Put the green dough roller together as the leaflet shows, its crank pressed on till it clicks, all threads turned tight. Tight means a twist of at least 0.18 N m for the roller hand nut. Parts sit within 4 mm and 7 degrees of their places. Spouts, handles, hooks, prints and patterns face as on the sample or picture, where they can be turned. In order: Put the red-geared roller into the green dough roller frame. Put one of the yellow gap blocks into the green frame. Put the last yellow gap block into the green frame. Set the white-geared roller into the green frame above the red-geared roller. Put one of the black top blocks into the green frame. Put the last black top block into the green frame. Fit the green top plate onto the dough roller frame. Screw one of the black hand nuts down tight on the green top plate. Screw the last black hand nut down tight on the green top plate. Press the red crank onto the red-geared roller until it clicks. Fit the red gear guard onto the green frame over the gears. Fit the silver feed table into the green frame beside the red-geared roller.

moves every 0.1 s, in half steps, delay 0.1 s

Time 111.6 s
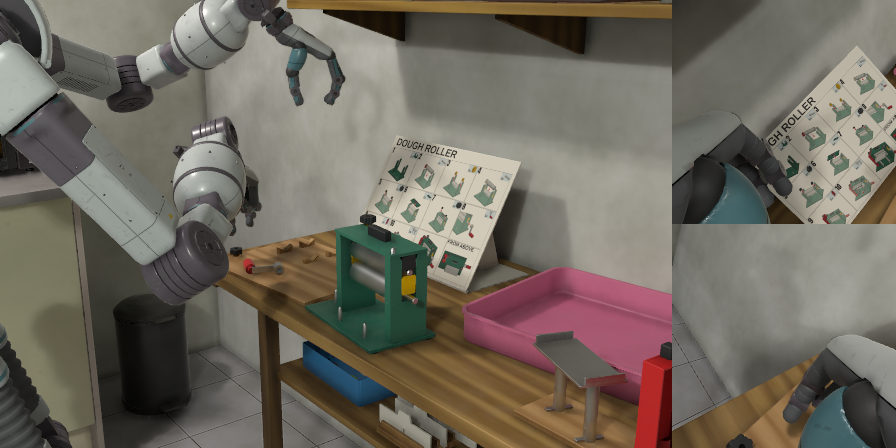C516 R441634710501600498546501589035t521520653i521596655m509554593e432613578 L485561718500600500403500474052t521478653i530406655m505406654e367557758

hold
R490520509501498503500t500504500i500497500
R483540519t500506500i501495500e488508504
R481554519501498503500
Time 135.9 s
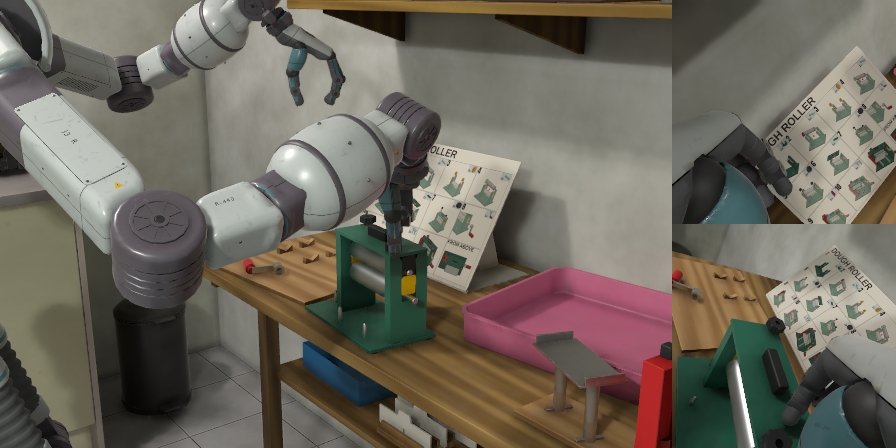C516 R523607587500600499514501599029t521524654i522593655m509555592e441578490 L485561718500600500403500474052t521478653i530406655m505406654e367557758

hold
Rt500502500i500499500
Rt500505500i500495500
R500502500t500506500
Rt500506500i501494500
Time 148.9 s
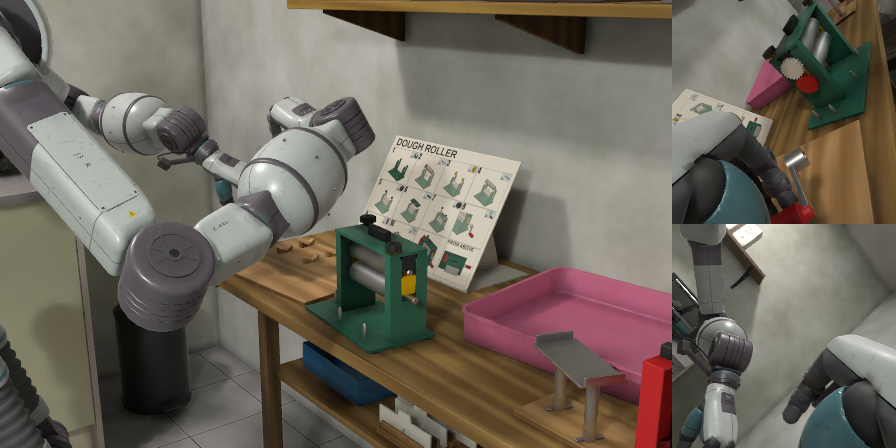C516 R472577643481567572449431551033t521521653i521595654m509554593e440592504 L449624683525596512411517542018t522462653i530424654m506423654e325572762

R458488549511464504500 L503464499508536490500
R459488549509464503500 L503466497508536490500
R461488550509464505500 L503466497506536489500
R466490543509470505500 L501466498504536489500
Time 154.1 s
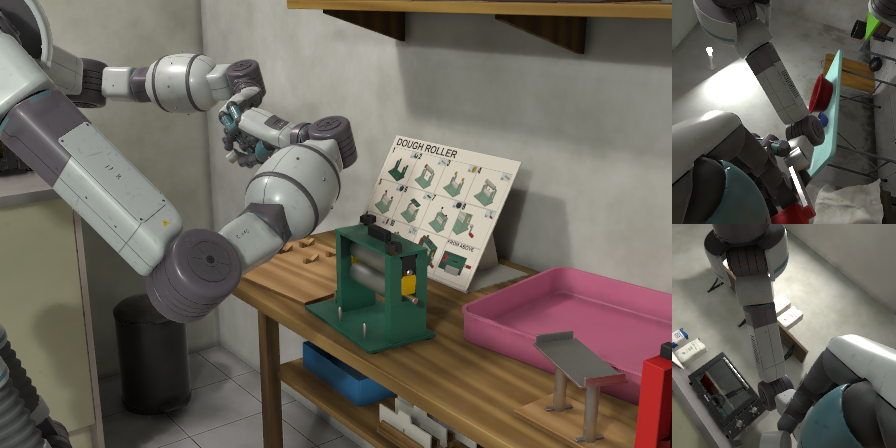C516 R446583666449557564436425516008t521539653i523579655m509554593e443604538 L454583679549566443543538582018t522462653i530424654m506424654e338557767

Rt504532487i506467486
Rt504533487i504467486m500500496
R498500499502498501500m500500496
Rm500500496
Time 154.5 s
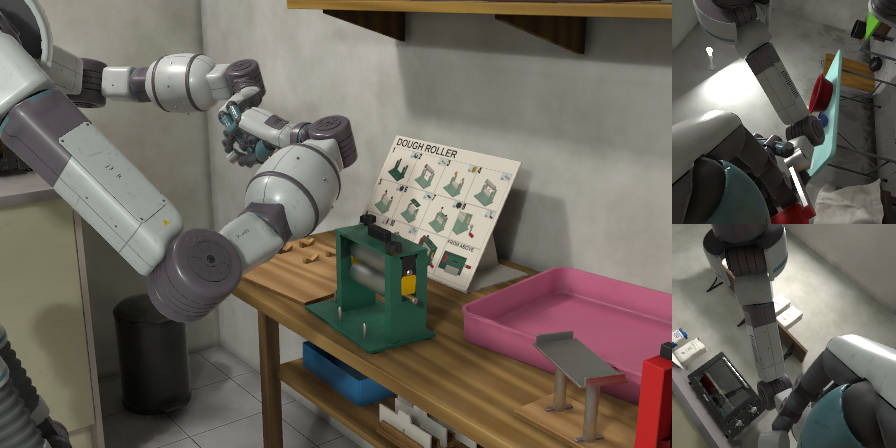C516 R446583666449557564436425517005t522540653i526576655m509554589e443604538 L454583679549566443543538582018t522462653i530424655m506424654e338557767

R500500500500500500500m500500496 Lt501489497i499508498m500504498
L498498499t500499500i500499500m500499500
Rm500500496 Lt500501500
L497496501m500499500
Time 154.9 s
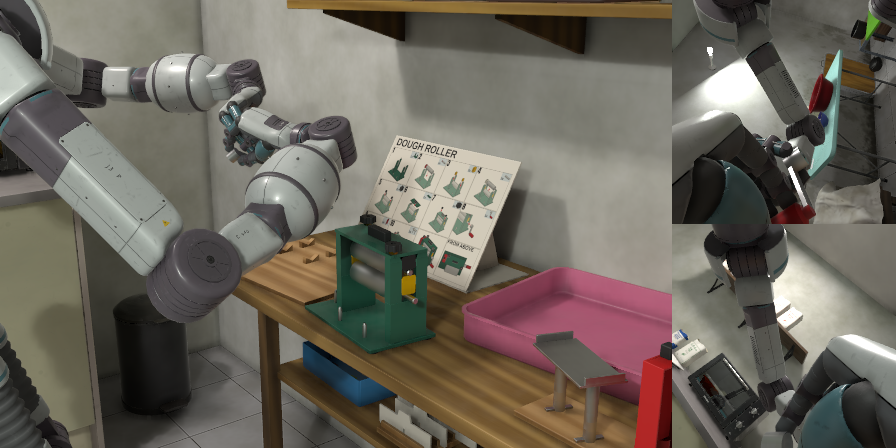C516 R446583666449557564436424516005t520540653i524577655m509554584e443604538 L454582679549566443543538582019t522463653i530424655m506423654e338557767

Rt506532488m500500497 Lt500500499i500499500m500499500
Lm500498500
Rm500501498 Lt500504500i500495500m500495500
Lt500508500i500491500m500491500
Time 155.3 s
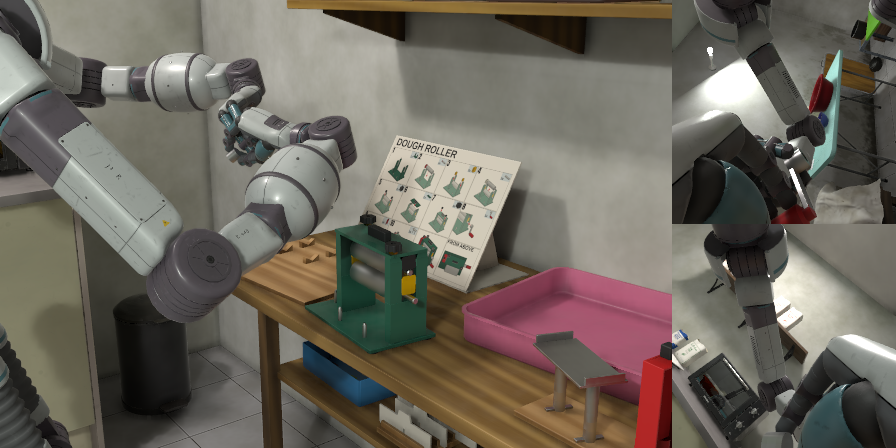C516 R446583666449557564436424516005t520540653i524576655m509554580e443604538 L454582680549566443543538582023t522465653i530422655m506422654e337557767

Lt500510500i500491500m500491500
Lt500505500
Lt500501500
L499498502
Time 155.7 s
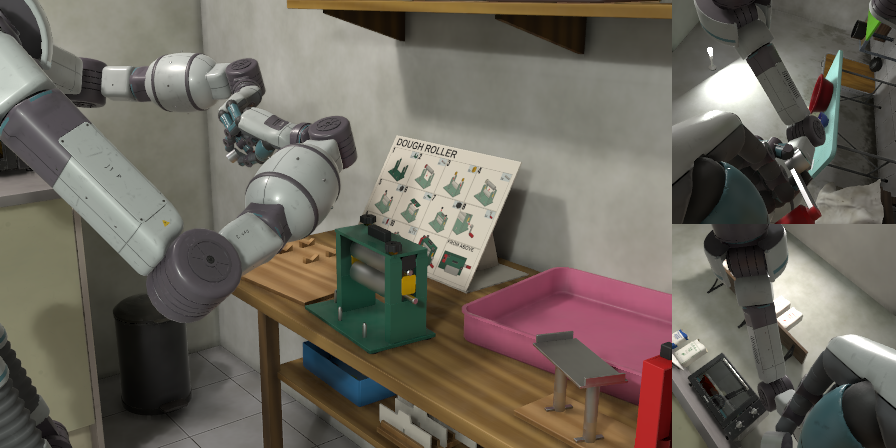C516 R446583666449557564437424516006t521539653i524576655m509555579e443604538 L454582680549566443543538582041t522474653i530413655m506412654e337557767

L488482515
R501498498 L477464528
R502498488495506502500e500494475 L476448527501498503500
R504500476490514505500e496492452 L485442512502496507500
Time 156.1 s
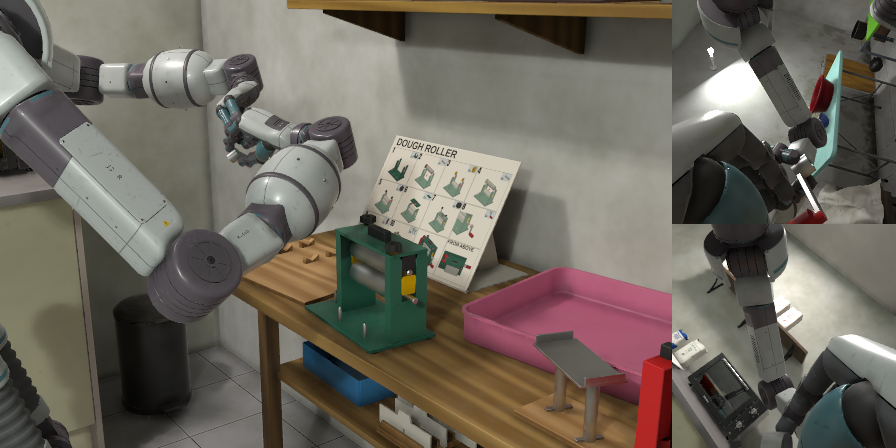C516 R446583665449557564437424517006t521539653i524576655m509555579e443604536 L451577684549566443543538582041t522473653i530412655m506412654e333553769

R510502459483522507500 L519446477502494513500
R516502448480526510500 L552460442502490518500e572490493
R524506443481528512500 L573488419499488521500e594502484
R531510441482530515500t507532487i506468486m500501500 L578508417499488521500e595510476
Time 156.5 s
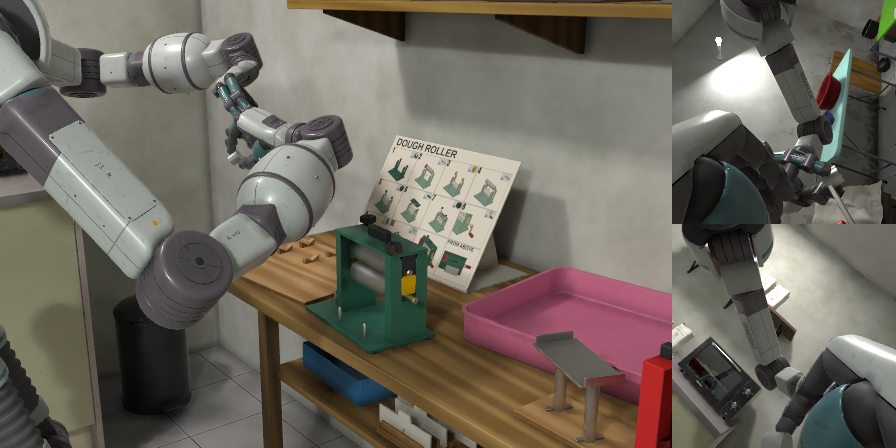C516 R449584657456563564445424536006t521539653i524576655m509555579e440601520 L456568677545572447534541585041t522473653i530412655m506412654e345550768

R535516436483528517500 L575524418497488522500e595516470
R541520432487528519500 L573530419497488520500e593516465
R550532424488528521500 L571538419497488520500e592518462
R558534419491528525500 L574536416497488520500e591514458
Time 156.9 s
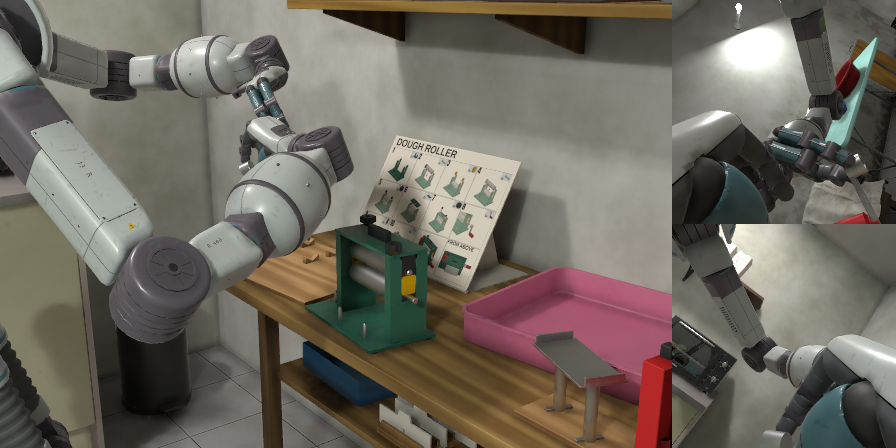C516 R456587645461565565462424553006t524539653i524576655m509556579e435598506 L470572662538577449522546586041t522473653i530412655m506412654e360553763

R564540414493526525500t503532487 L576536416497486520500e590510453
R564540414495526526500 L576536416497486520500e587508450
R563542416493528525500 L575538418499486521500e587508446
R563542416493528525500 L575538420497486520500e584508441
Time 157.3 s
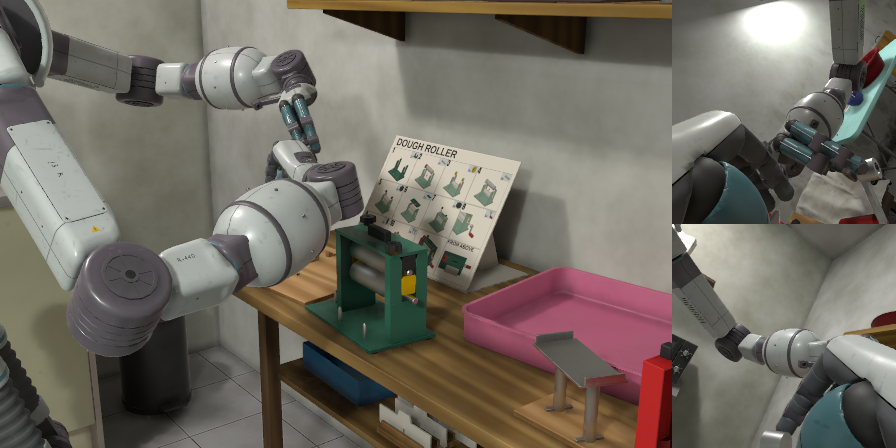C516 R470595626463561570491422562006t524539653i524576655m509556579e423594487 L487580643528582450505550586041t522473653i530412655m506412654e384556750

R564540414493528525500 L573538419497488520500e581508437
R564542414493528525500 L573542419497488520500e577510432
R563544416493526525500 L572548421495486521500e572516428
R565540417495526526500e465496473 L570548427495486520500e563516429
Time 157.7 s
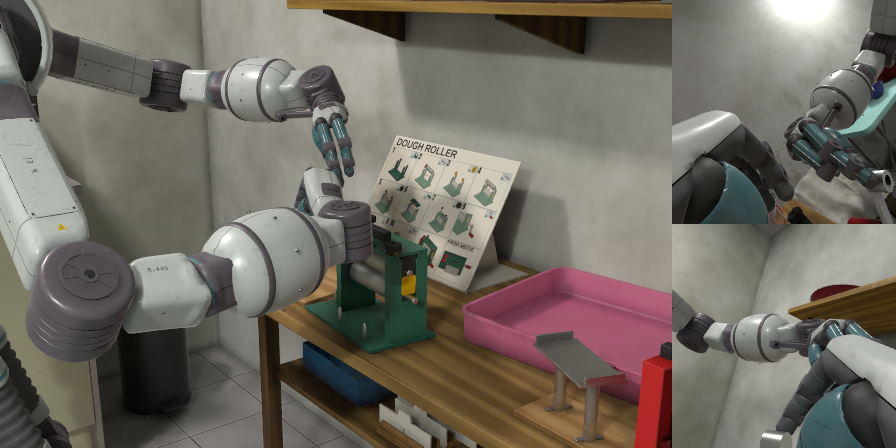C516 R482603610466558574515426565006t523539653i524576655m509556579e417591479 L499587628520585451492551585041t522473653i530412655m506412654e397557740

R563542416493528525500e462506480 L555542441495490515500e551516439
R561542416493528525500e464504481 L539534456497492509500
R561538415493528525500e468508489 L520516479499494504500
R561538416493528525500t502532487 L506506494
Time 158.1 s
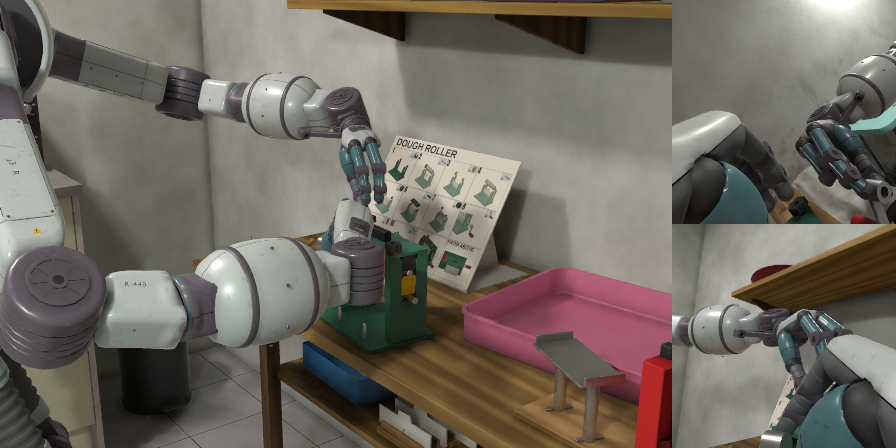C516 R497612590470555578544435562006t523539653i524576655m509556579e409591474 L512596615513585449479552582041t522473653i530412655m506412654e408559726

R561542417493528525500
R564540419493526525500
R566540428494524523500e499496496
R567538443493524521500e505508510
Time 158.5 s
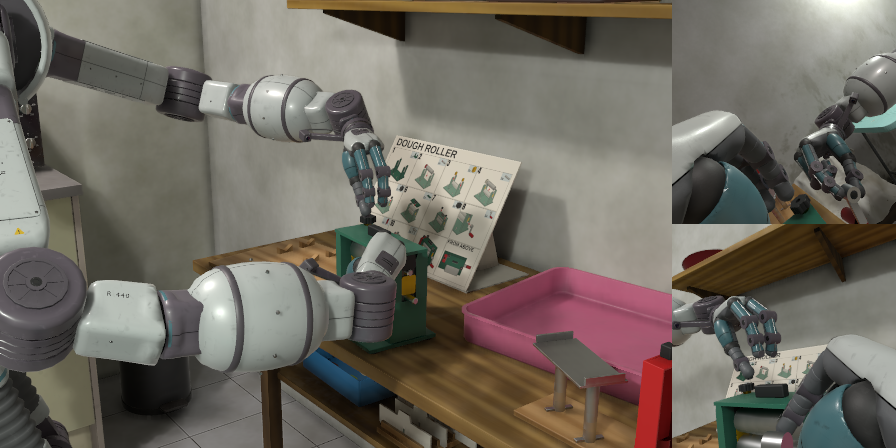C516 R508619575475553581564446555006t521540653i524577655m509556579e407590472 L512596615513585449479552582041t522473653i530412655m506412654e408560726

R567540471494520517500e520514522
R570536495495514513500
R572536525497510508500
R573530545497506503500
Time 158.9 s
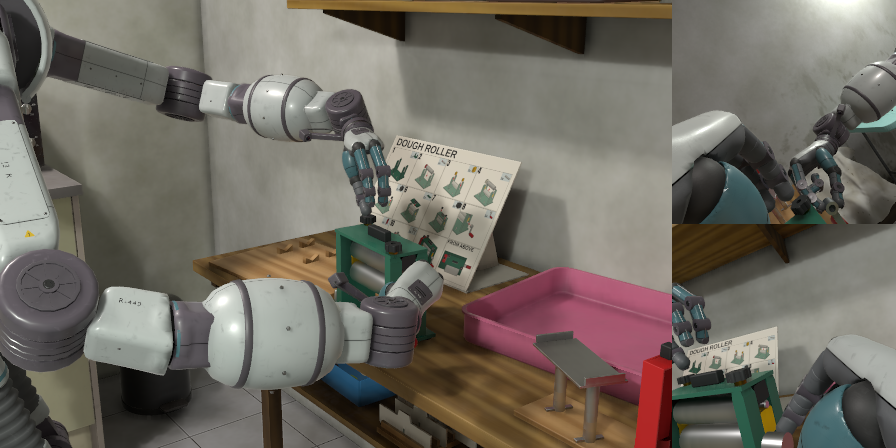C516 R525628567479552583578458546006t520540653i524576655m509556579e413594479 L512597614513585449479552582041t522473653i530412655m506412654e408560726

R559526550
R542518542
R522510527e522502522
hold
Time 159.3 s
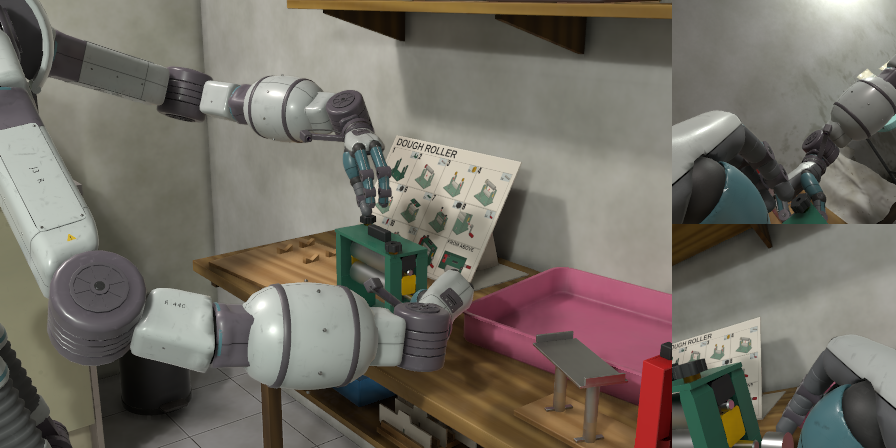C516 R536633576480553583579459545006t520540653i524577655m509556579e422597489 L512597615513585449479552582041t522473653i530412655m506412654e408560726

hold
Rt506532488
R497500501 L500502500
R491500507499496497500 L499514502
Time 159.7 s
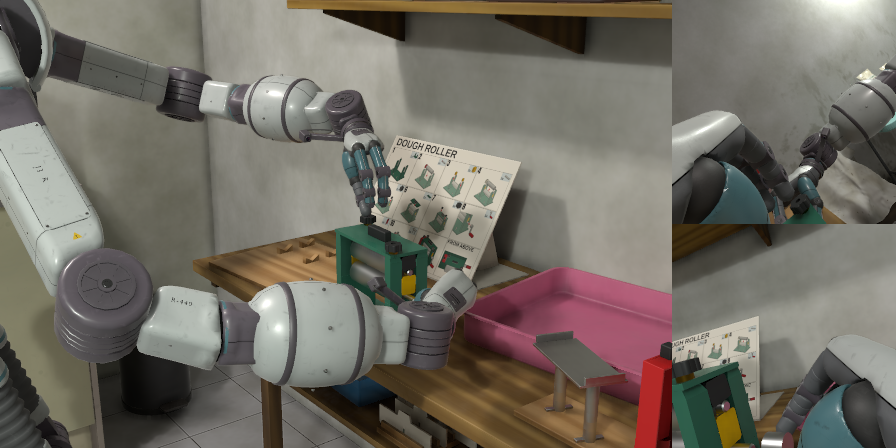C516 R536633576480553582579459545006t520540653i524576655m509556579e422596489 L512596614513585449479552582041t522473653i530412655m506412654e408560726

R485502514498492495500 L497528501
R484504516497494497500 L498534499
R488502515499496497500 L500528500
R492500512498498499500 L500526500
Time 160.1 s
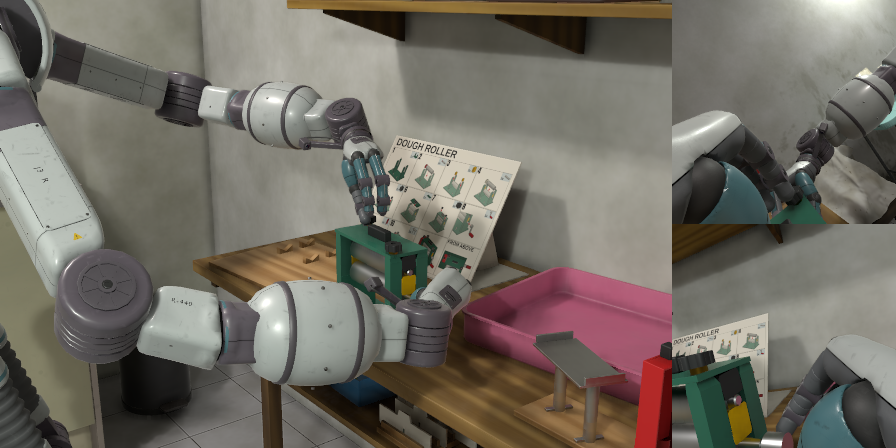C516 R534634579479555581577458549006t521540653i524576655m509556579e422597489 L511601615513585449479553582041t522473653i530412655m506412654e408563725

R493500513 L498526499
R495500507 L500516500500502500500
Lt499503501
hold
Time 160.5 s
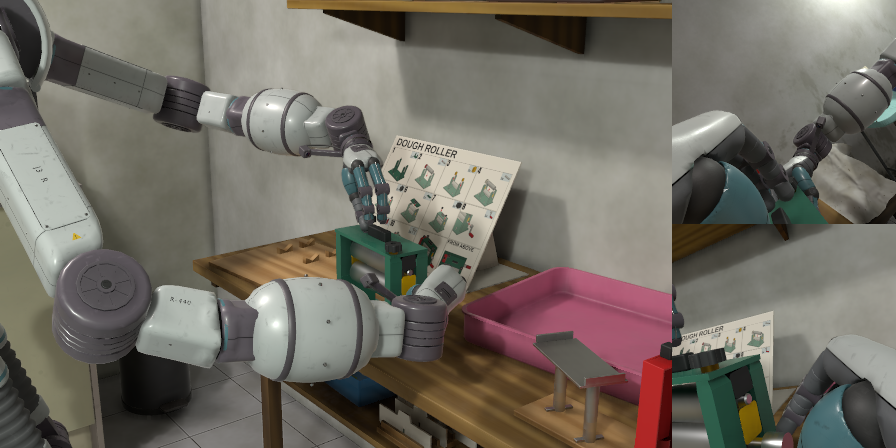C516 R532634581478556580576458550006t521540653i524577655m509556579e422597489 L511605615513585449479553583036t522468652i530412655m506412654e407565724

Lt499506502
R499500502 L501510496t499508502
R495500509 L503510492t499509502
R490500518t506532487 L506512489t499510502
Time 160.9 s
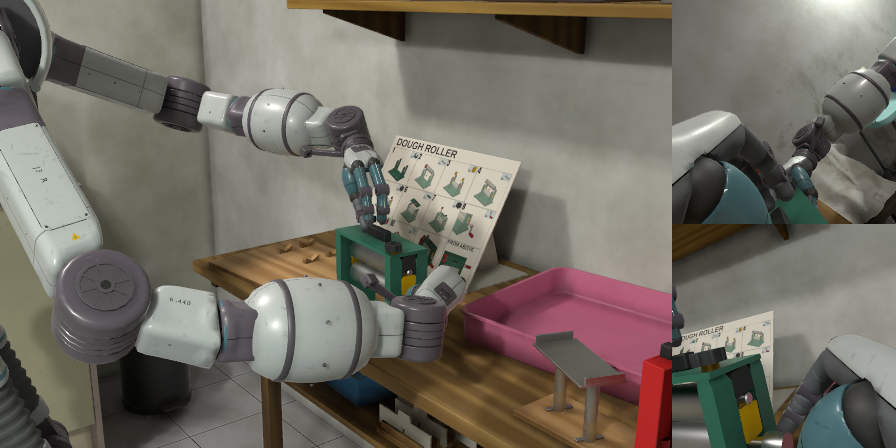C516 R532634581478556580576458549006t521540653i524577655m509556579e422597489 L511605615513585449479552583035t522467652i530412655m506412654e407565724

R488500521 L507512486t499510502
R488500523 L507514486t498511502
R484500528 L507516486t498511501
R480502533t506531488i506467486 L507518486t497510501
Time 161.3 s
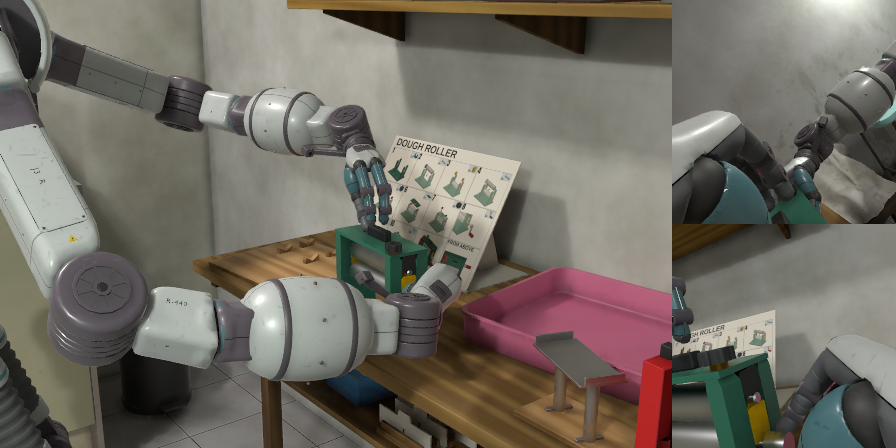C516 R531634583479556580577458549005t519540652i523577655m509556579e421598489 L512604613512586450479552583038t523470653i530412655m506412654e409565722

R482502532 L506520487
Lt495507501e501512490
hold
Lt494506501
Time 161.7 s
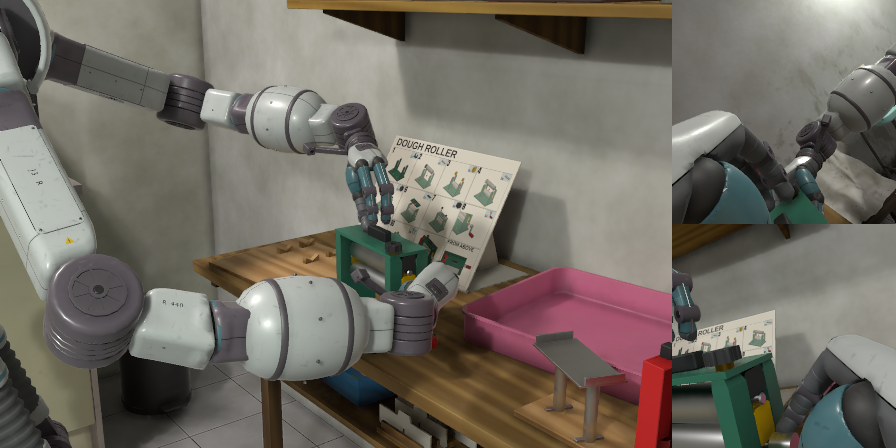C516 R530634585480556581577458548005t519541652i524577654m509556579e419598488 L513604612512586451479551583042t524474653i530412655m506412654e410563722

Lt493505501
R492502516 L499520497t492505501
R497502508e507498505 L494520504
R502502501e508496503 L492518510t492505500
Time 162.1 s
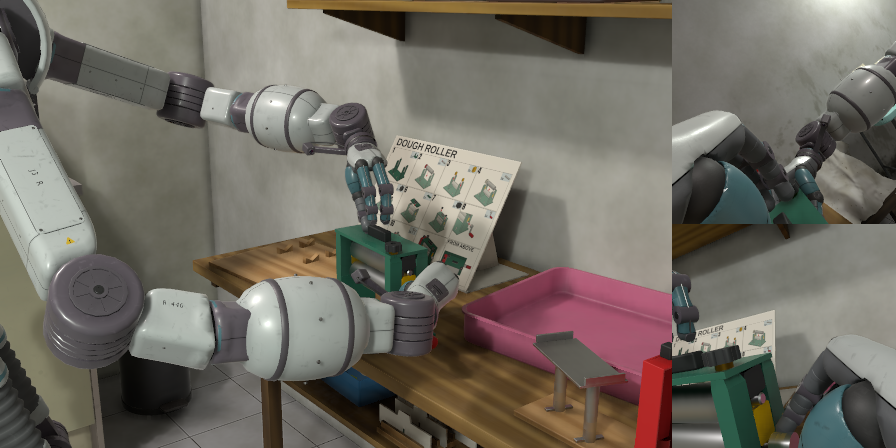C516 R530634585480556581577458548005t519541652i524577655m509556579e420598489 L513604613512586451478551583040t523472653i530412655m506412654e410563722

R504502495e508496503 L493516513
R504500495e506498502 L497512509t494511501
Re504498501
R501500496 Lt497515502
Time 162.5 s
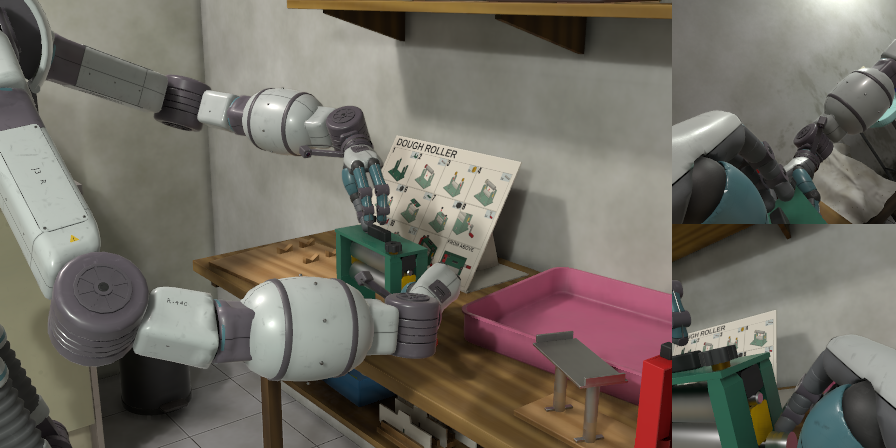C516 R531634584479555581577458549005t521540652i525577655m509556579e421598489 L511604615513585449479552583035t518467653i530412655m506412654e408565724

Lt498516501
Rt502524491i503475490 Lt499516501
R502498494t501508498i501491498 Lt499517501
Rt500499500i501500500 Lt500517501
R502498494i501500500 Lt500517502
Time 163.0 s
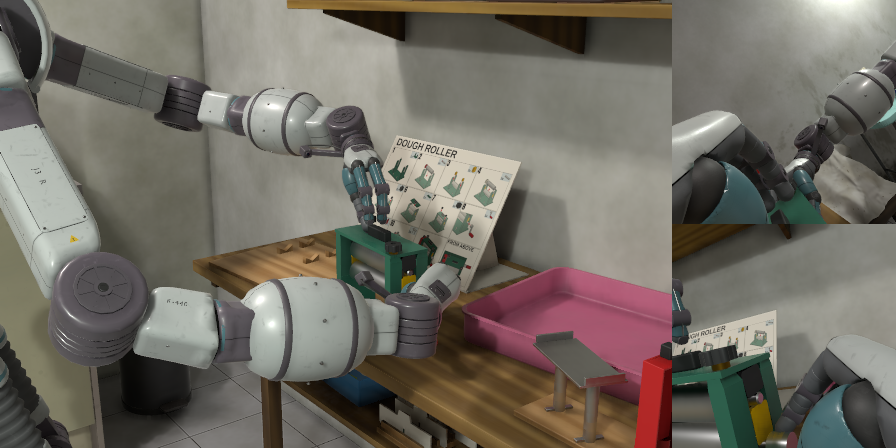C516 R531634584479555581576458549007t521540653i525578655m509556579e421598489 L511604614513585449479553582037t519469652i530412655m506412654e408565724

R502496494t500499500i500500499 Lt500517502
Ri500500499 Lt501518502
Rt500497500i499501500
Rt500492500i498506500m500499504 Lt502518501
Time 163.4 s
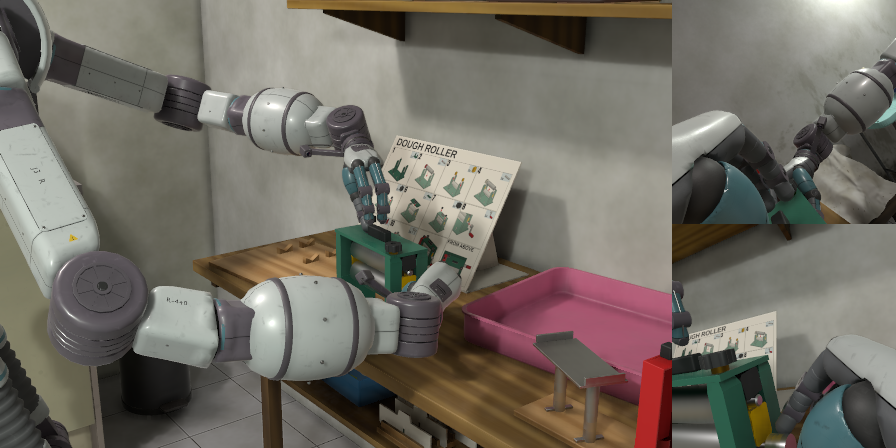C516 R531633583478556580576458549009t521538653i525580655m509556579e421597489 L511604614513585449480553583038t519470653i530412655m506412654e408565724

Rt500491500i497509500m500500507
Ri498507499m500500507 Lt503519501
Ri499503500m500500508
R503502503m500499506 Lt503519502
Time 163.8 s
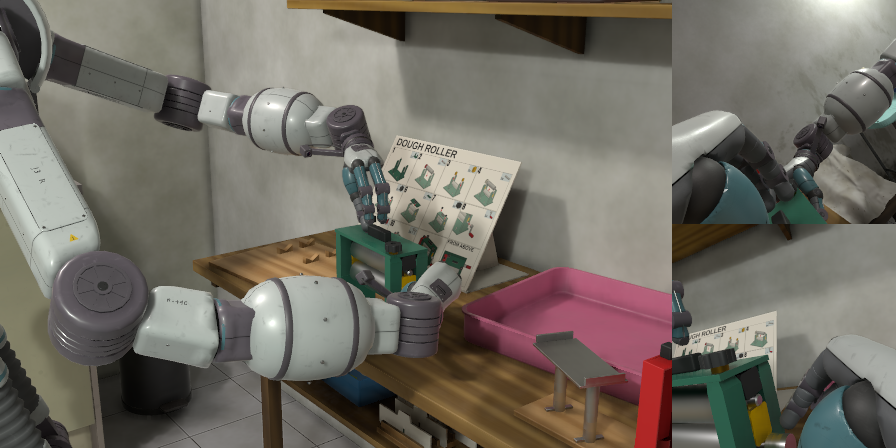C516 R531633583478556580576458550022t521529653i522588654m509555587e421597489 L512604614513585449480553583039t520471653i530412655m506412654e408565724

Ri500499500m500499505
Ri500499500 Lt503518502
Rm500500502 Lt503518502
Lt504518501
hold
R504490495t500497501i499502500 L497506508t504519501
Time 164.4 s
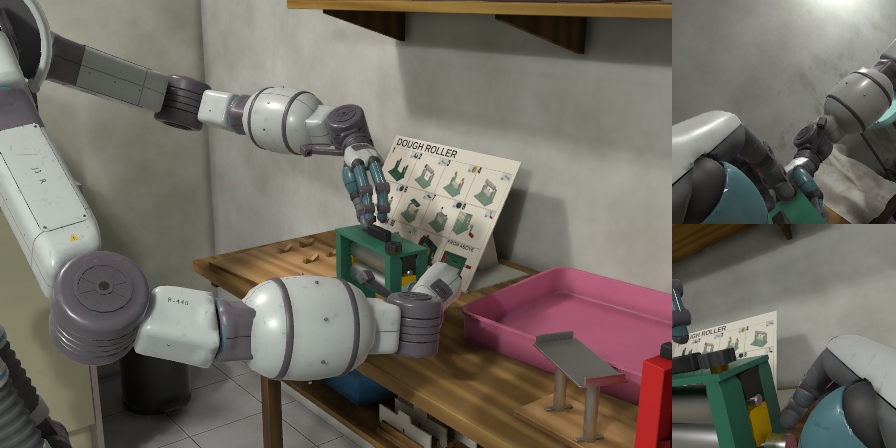C516 R531633583478556580576458550022t521529653i522588655m509554592e421597489 L512604614513585449480552583040t521472653i530412655m506412654e408564724

R510470482497502501500 L492484516
R524454462492504499500 L482468538
R539450442482506496500i500501500e520438456 L469462565t501510500e460480554
R549454426475508493500e527426454 L454468588t498490500e443480567
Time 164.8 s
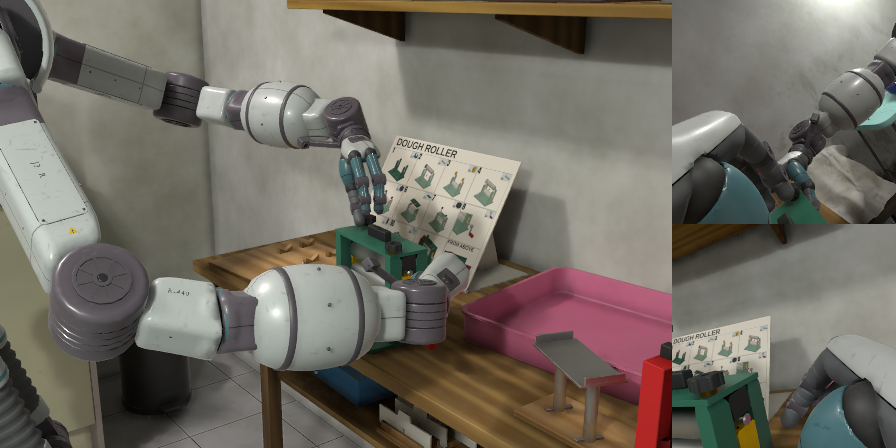C516 R535627578480559578577460550025t521526654i522589655m509554593e422594485 L509599620513585449479552583057t524489654i530412655m506412654e406563727

R556460418469510491500e528424457 L447476596t497484499e434486568
R559468417467510493500e527428465 L446486600t497485499e431492565
R563470418467510493500e529432472 L448486600t499491499e430492562
R565468417467510491500e527434478 L448484600499500502500e429490558
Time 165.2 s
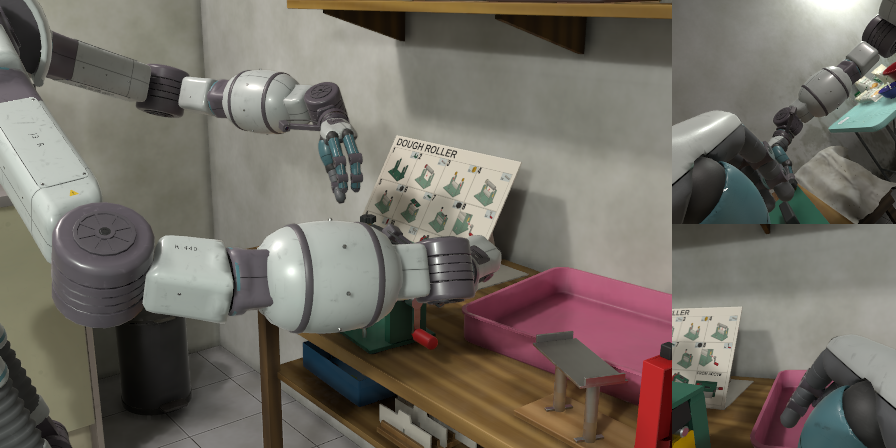C516 R549618558490577563578468553026t521526654i522590655m509554593e429575475 L497594642514585449479553582042t521474653i530412655m506412654e389559745

R563468416465510490500 L446486600e428488553
R561466417465510490500 L446484600e428486549
R561466417465510490500 L446482600e429484545
R563470418465510490500 L446484600e430484541
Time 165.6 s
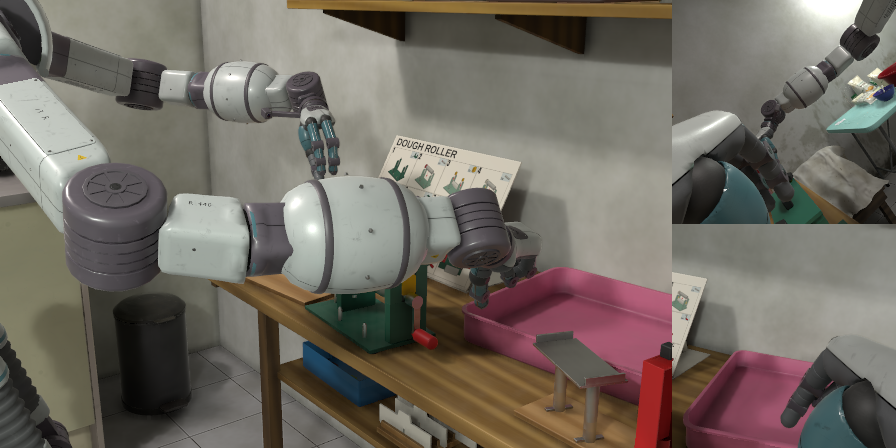C516 R560612542498589546580474554026t521526654i522590655m509554593e433565473 L488590660514585449479553582040t522472653i530412655m506412654e377557753

R562472420467510491500 L448484600e431484539
R562470420467510491500 L448484600e432482536
R562470420465510490500 L448484600e434482532
R564466421465510490500 L454484588e443482524
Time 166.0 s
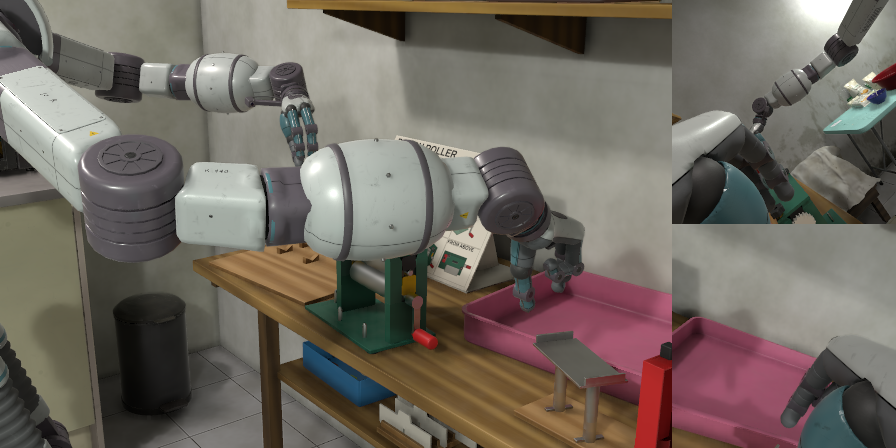C516 R574606524506597524582481553026t521526654i522590655m509554593e439557474 L477587681514585449479553582040t522472653i530412655m506412654e362553762

R564470421465510490500 L464490568e458486517
R564472421465510490500 L478494543
R564474419465510490500
R566474421465510490500 L501502504
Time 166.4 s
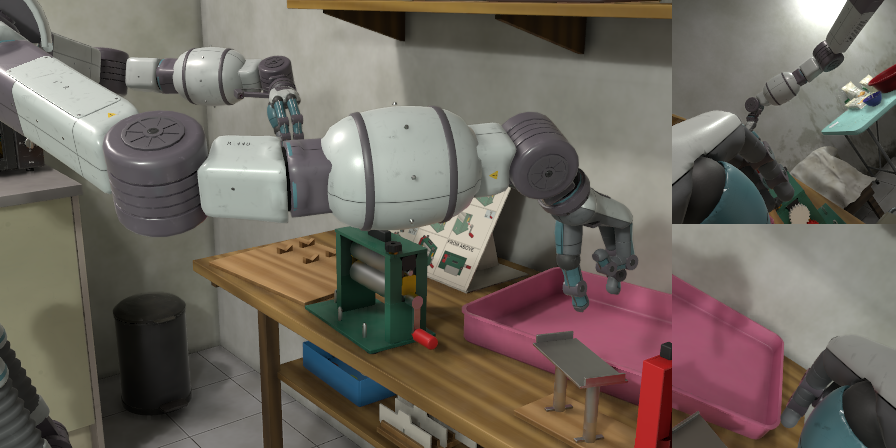C516 R587600505514599500585488551026t521526654i522590655m509554593e446551478 L470585694514585449479553582040t522472653i530412655m506412654e352550766

R565474423465510490500
R556476431470508489500
R544480448475506491500
R528488469483506494500
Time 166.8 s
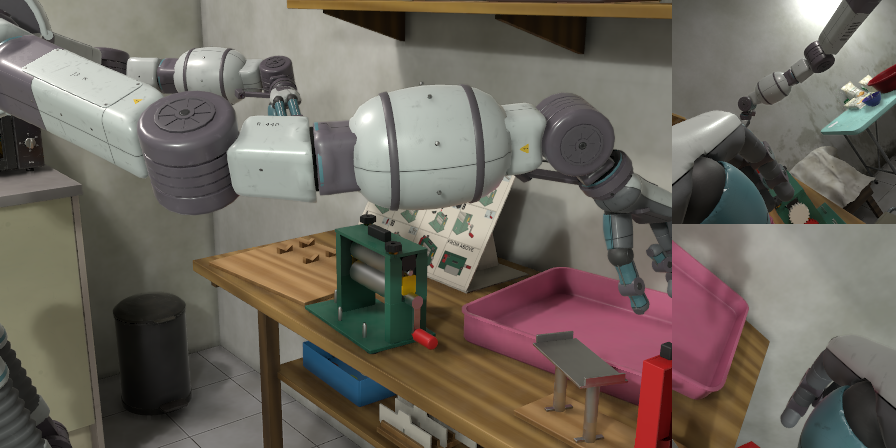C516 R599594488519596478588493548026t521526654i522590655m509554593e455547486 L470585694513585449479553582040t522472653i530412655m506412654e352550766

R512496489
R503502499496500499500
hold
hold
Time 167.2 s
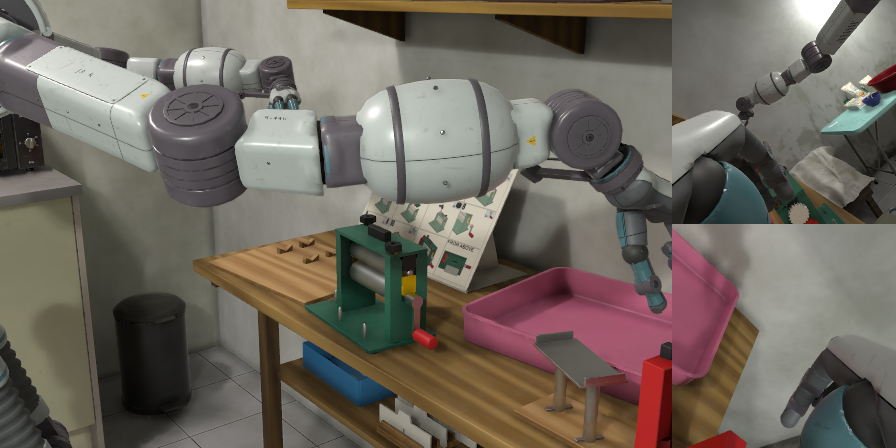C516 R602593485520594473588494546026t521526654i522590655m509554593e457545489 L470585694513585449479553582040t522472653i530412655m506412654e352550766

R496528505497500501500t500506500i500496500
R493552508497498501500t501507499i501495500
R495568509497498501500t500507499i500495500
R501560503t500506500i500495500
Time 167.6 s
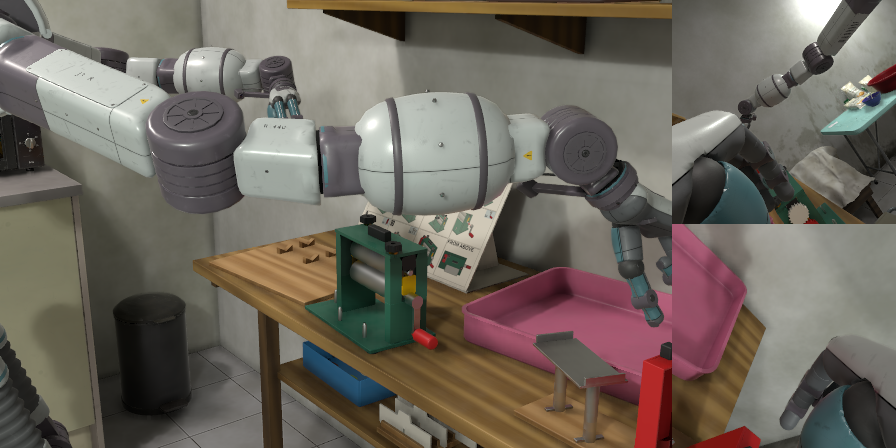C516 R601599486520594471588496547019t521531653i523586655m509554593e456547489 L470585694513585449479553582040t522472653i530412655m506412654e352550766

R503554497t500503500i500495500
R505542491t500503500i501495500
R503524492t500504500i501495500
Rt500504500i501495500
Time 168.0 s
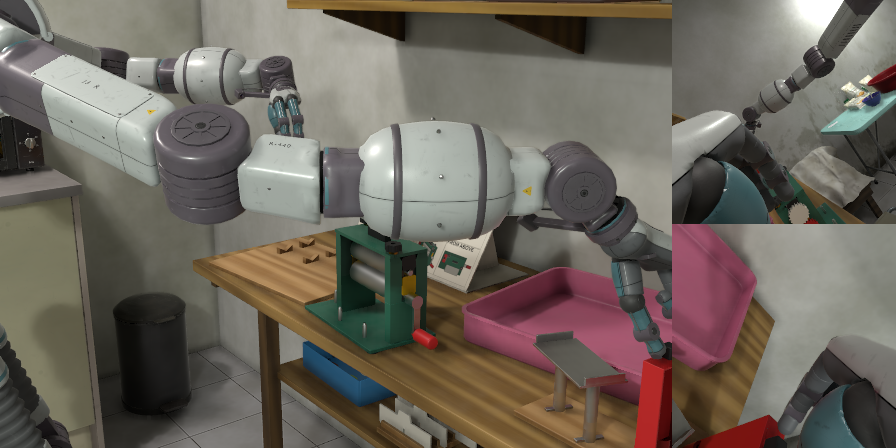C516 R602609485520594471588496547012t521535653i523580655m509554593e457551492 L470585694513585449479553582040t522472653i530412655m506412654e352550766

Rt500504500i500495500
R500502500t500504500i500495500
Rt500504500i500495500
Rt500504500i501495500
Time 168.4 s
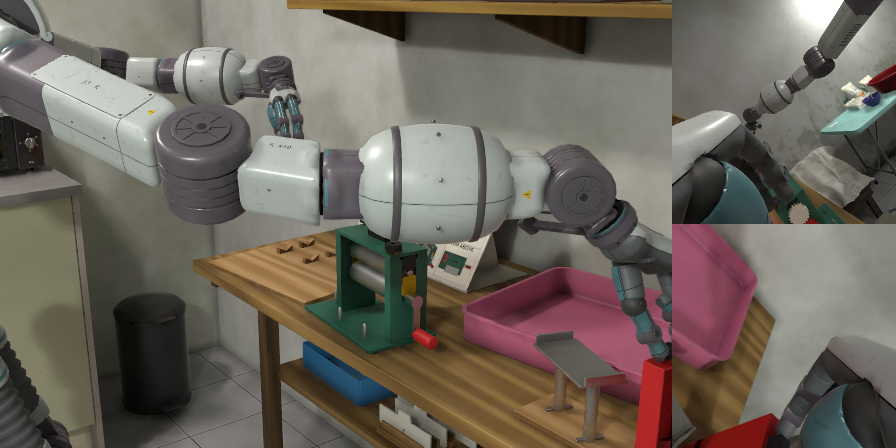C516 R602610485520594471588496547004t521540653i524575655m509554593e457552493 L470585694513585449479553582040t522472653i530412655m506412654e352550766

Rt501505498i501494498
Rt502518494i503482493m500500497
Rt503530488i505471487m500499496
Rt504534486i506468485
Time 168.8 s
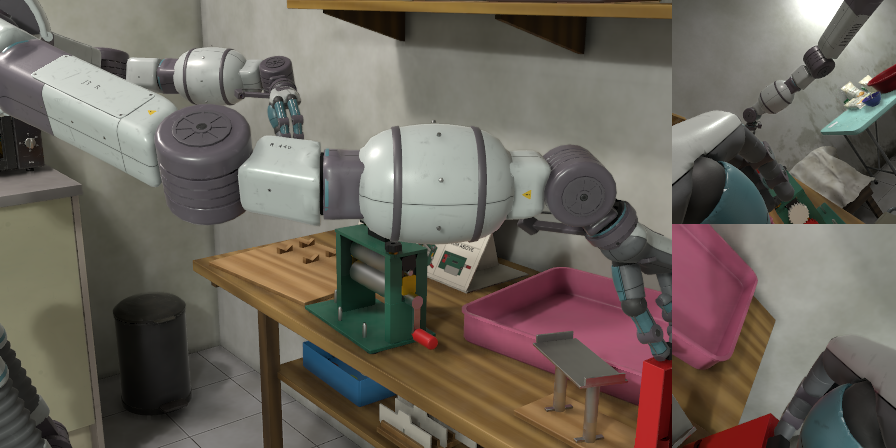C516 R602610485520594471588496547001t521542653i525572655m509554590e457552493 L470585694513585449479553582040t522472653i530412655m506412654e352550766

Rm500500496
R500502500499498502500i504468485m500500496
R496490501t506533486m500500496
R489470500500500500500m500500496e486484474
